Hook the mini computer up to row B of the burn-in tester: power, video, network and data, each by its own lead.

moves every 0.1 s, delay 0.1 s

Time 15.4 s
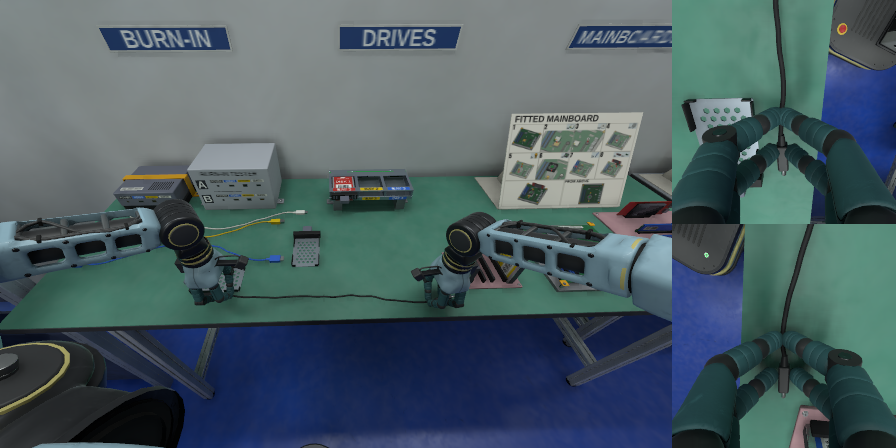C544 R564640332498600500480500598000t519492633i519506633m481513631r481486631e596550271 L437631328502600500503500400000t519501631i519493632m481489631r481508630e386551276

Rt500518491i500475485m500478490r500523489
Rt500531478i500457464m500460472r500542470
Rt500539466i500450442m500452453r500549452
Ri500450444m500453454
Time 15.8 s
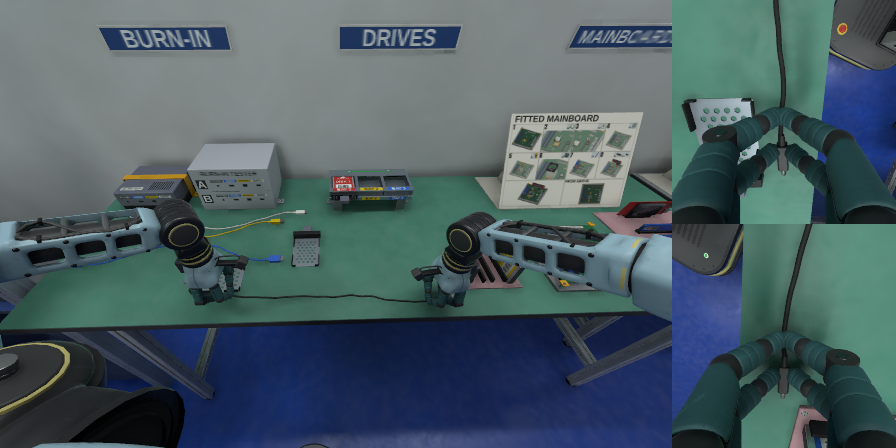C544 R564640332498600500480500598000t519496631i519505632m481510630r481490631e596550271 L437632328502600500503500400000t519502631i519493632m481489631r481508630e386551276

Rt500537468
hold
Rt500536469
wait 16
R500493498 L501490499
R500482497e501488498 L500480498
R498466497e502478496 L499465498
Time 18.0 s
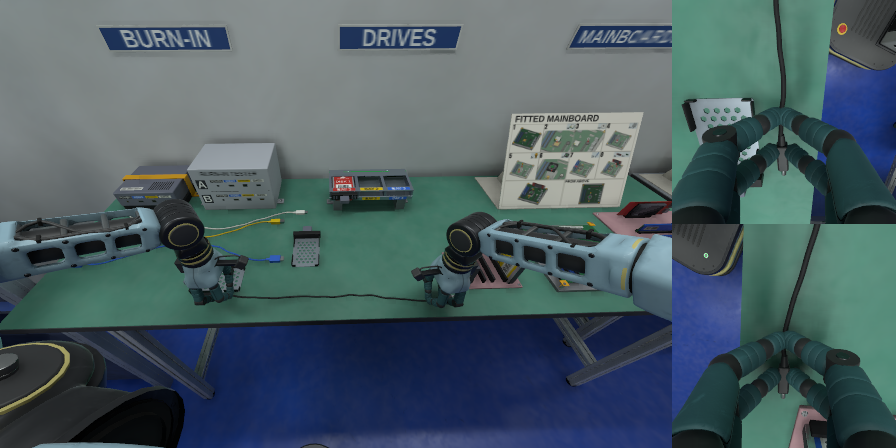C544 R564639331498600500480500598000t519496631i519505633m481509630r481490631e596548270 L437630327502600500502500400000t519502631i519493632m481489631r481508630e385550275

R496452496e503472494 L495453496e496495484
R490440494e502466491 L490440494
R483432491i500450443 L482432491
R471431486 L471432485
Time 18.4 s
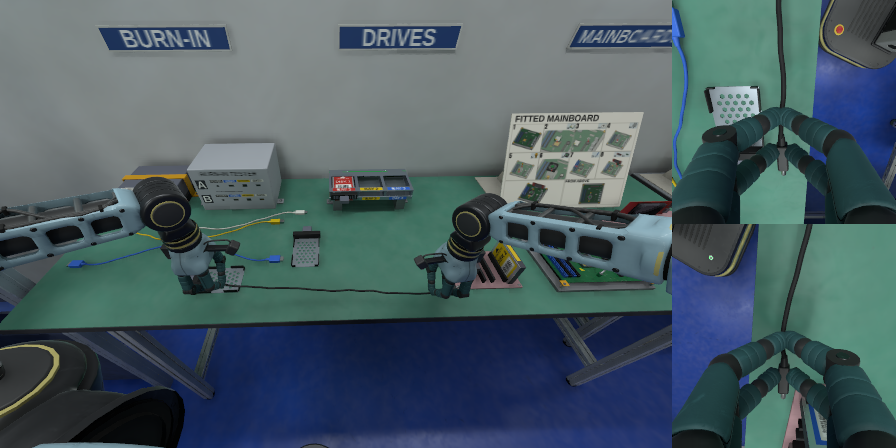C544 R563626330498600500480499598000t519497631i519505633m481509630r481490631e597541268 L435617327502600500503500400000t519502631i519493632m481489631r481508630e384548270

R461438481 L460438481
R454453478 L455454478
R454469478e483479501 L455469478
R461483481 L462484481
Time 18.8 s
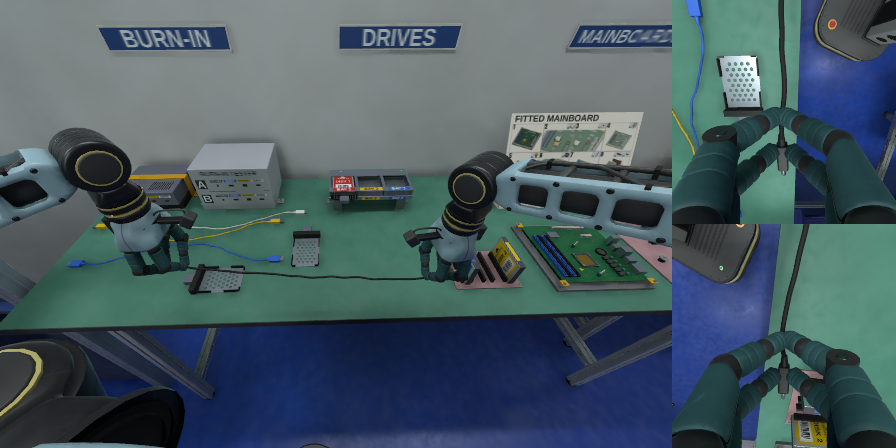C544 R551606326499600501480499598000t519497631i519505633m481509630r481490631e596529266 L424596322502600501503501400000t519501631i519493632m481489631r481508630e382544256

R471492486 L471492486
R483497491 L483497491
L492498495
hold
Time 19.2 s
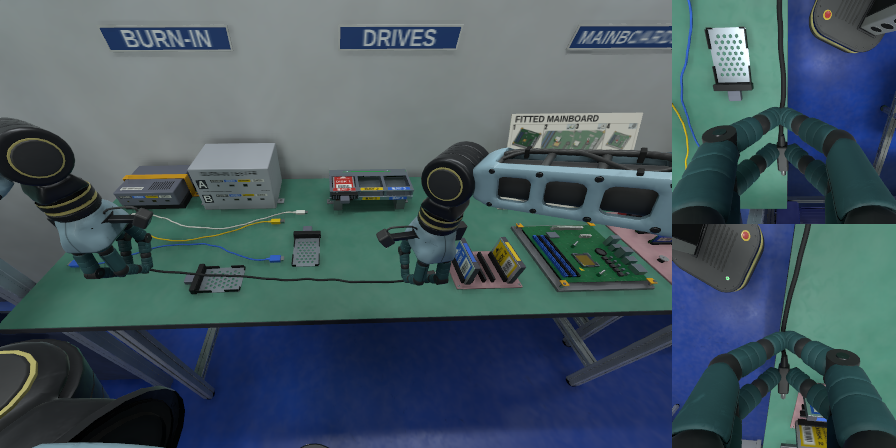C544 R540601321499600500481500598000t519497631i519505633m481509630r481490631e592526267 L413592317502600500503500400000t519501631i519493632m481489631r481508630e384543246

hold
hold
hold
hold
hold
